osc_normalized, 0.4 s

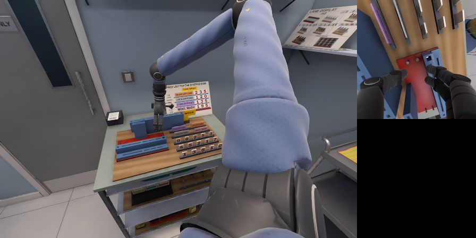R 650 -561 987, -1 10 -100, -57 82 8, 43, tips 0 -33 176, 15 32 178, -15 32 178. Base. Head -51 33. Camera 110 -77 1516, 52 -65 -55, -78 -62 0

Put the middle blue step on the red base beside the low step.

[0.217, -0.464, 0.236, 0.172, 0.093, -0.799, 0.44, 0.000, 0.000, 0.000, 0.000, 0.000, 0.000, 0.000, 0.000, 0.000, 0.000, 0.000, 0.000, 0.000, 0.000]
